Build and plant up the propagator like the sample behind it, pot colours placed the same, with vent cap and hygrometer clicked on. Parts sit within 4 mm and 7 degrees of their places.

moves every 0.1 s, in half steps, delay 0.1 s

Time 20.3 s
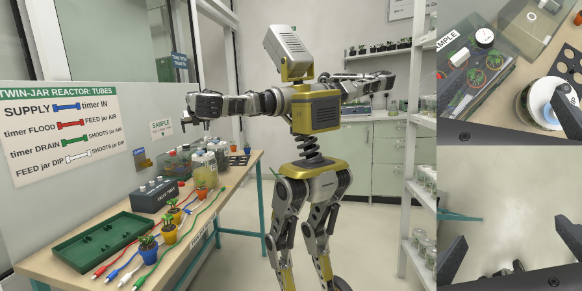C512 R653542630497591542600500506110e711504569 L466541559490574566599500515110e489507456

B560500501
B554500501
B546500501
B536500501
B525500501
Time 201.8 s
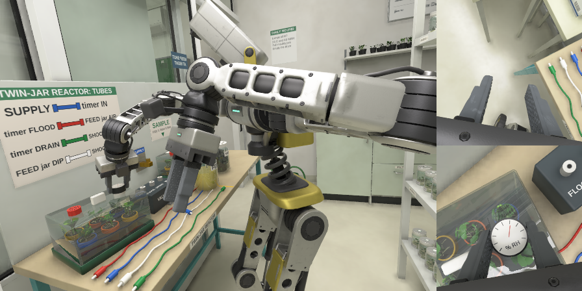C512 R412566430470589534575500566042e447502479 L477543341463591479452501588043e559512322

R498526501
R500532500
R500540500
R500546500
R500548500
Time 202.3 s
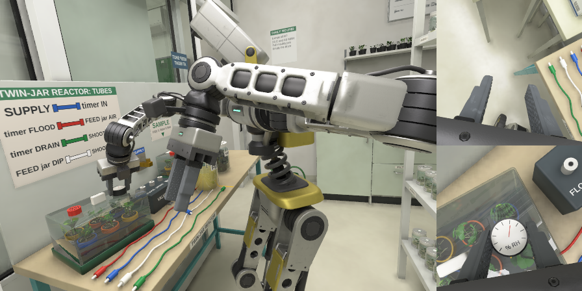C512 R412567430468588535575501566042e448503478 L477542342463590479452501588043e559512322

R500546500
R500532500
R500522500
R500512500
R500502500
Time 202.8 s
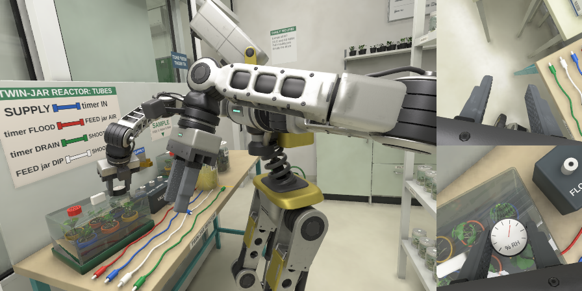C512 R412568430469588535575500566042e448503478 L477543341463591479452501588043e559512322

hold
hold
R500500500499500498500
hold
R500500500499500498511
hold
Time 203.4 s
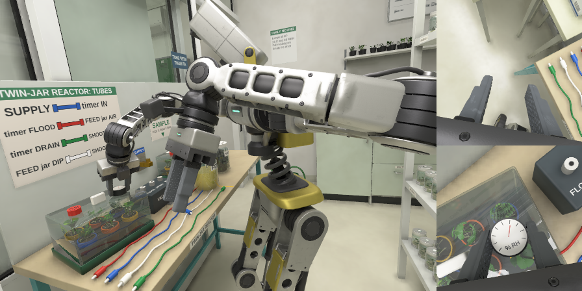C512 R412568430469589534575500566045e447503479 L476543341463591479452501588043e559512322

hold
hold
R500496500
R500474500
R503448501
R514426510
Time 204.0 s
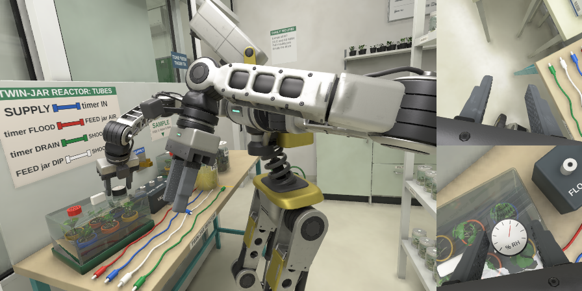C512 R412565430470589534575500566053e447502479 L476543341463591479452501588043e559512322

R525414521
R542418535
R555432542e506446553
R550452539e510448545
R537468531e513454529
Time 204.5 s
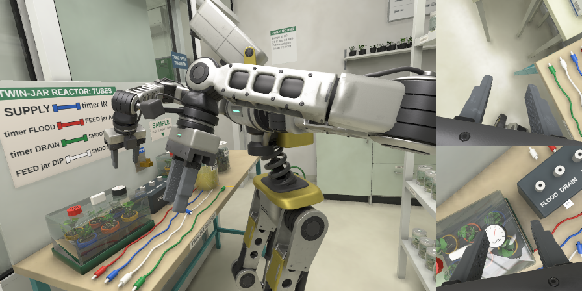C512 R421545437469589534575500566053e448488489 L476543341463591479452501588043e559512322

R519486515e509474514
Re503492503
R500502500
hold
hold
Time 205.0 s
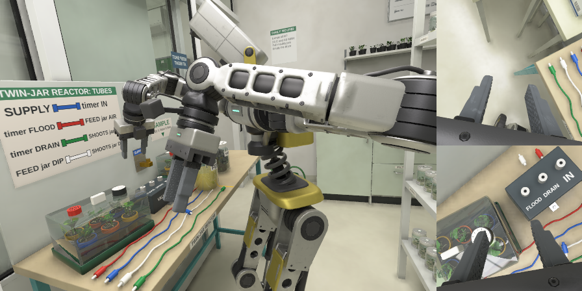C512 R426541441470589534575500566053e450482493 L476543341463591479452501588043e559512322

hold
hold
hold
hold
hold
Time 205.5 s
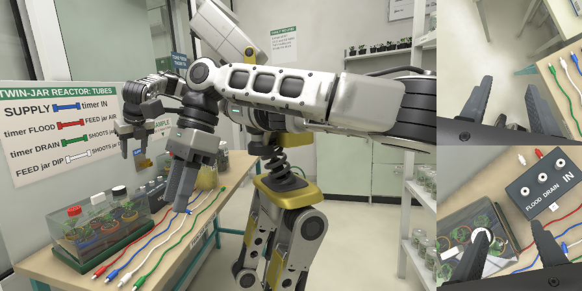C512 R426541441470589534575500566053e450482493 L477543341463591479452501588043e559512322

hold
hold
hold
hold
hold
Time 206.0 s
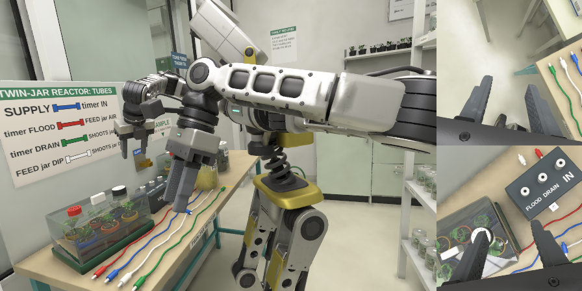C512 R426541441470589534575500566053e450482493 L477543341463591479452501588043e559512322

done
